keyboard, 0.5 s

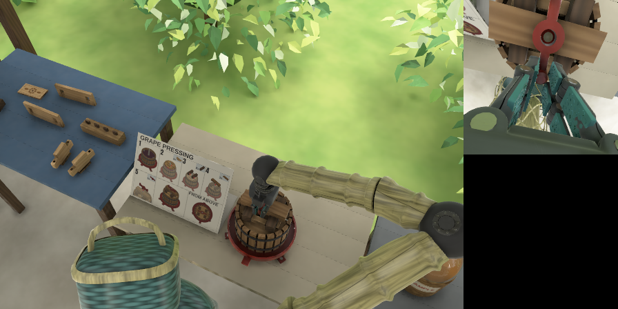R 101 1160 623, -1 100 1, 88 1 -48, 16. Base. Camera 2207, 0 81 59, 100 0 0

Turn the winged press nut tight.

> a6 f1 w82 q13 x1 B 0 0 -0.1
